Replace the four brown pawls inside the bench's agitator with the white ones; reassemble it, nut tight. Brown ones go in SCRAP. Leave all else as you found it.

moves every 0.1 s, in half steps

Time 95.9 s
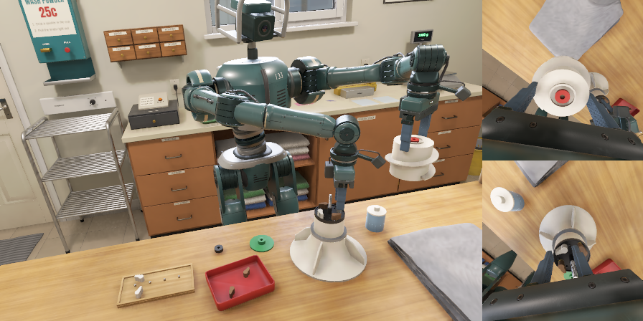C526 R559626432500600500477500403036e488561454 L607589441501600500425500434093e620555512

R501490480498568500500
R499498478500578500500
R495500478500578500500
R489500479498578500500e498490500
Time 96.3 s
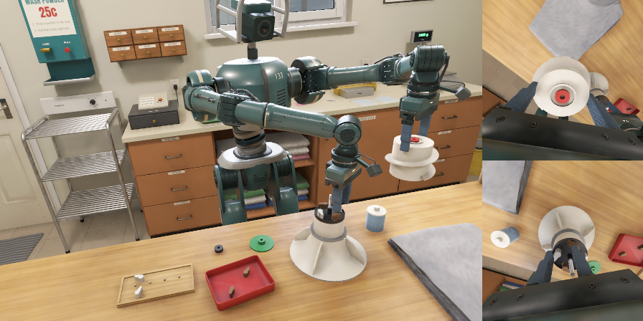C526 R559626427500600500428500431036e489561455 L607589441501600500425500434093e620555512

R487502482498578500500
R486502484498576500500
R484508486500570500500
R489518491500546500500
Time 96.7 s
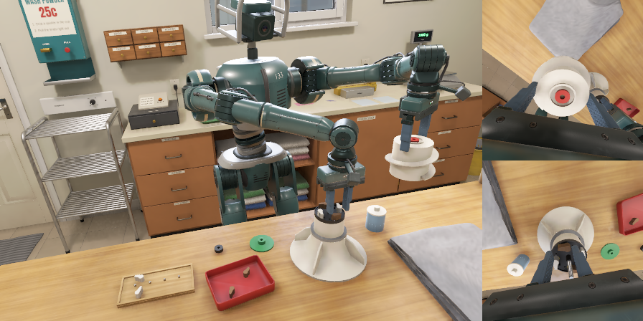C526 R555627423500600500403500477036e488560454 L607589441501600500425500434093e620554512

R495528497500520500497
R500520500
hold
R498500500500498500497
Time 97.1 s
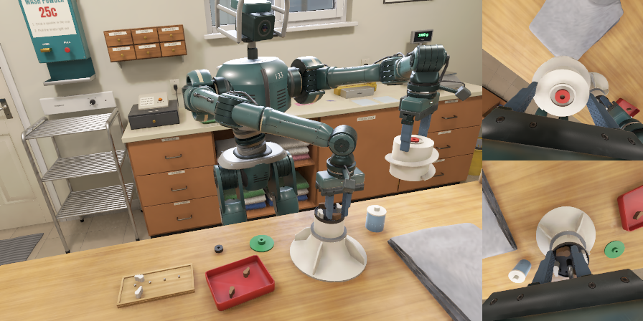C526 R555631423500600500402500481030e487562454 L607589441501600500425500434093e620555512

hold
R500500500500500500497
hold
R500500500500500500497
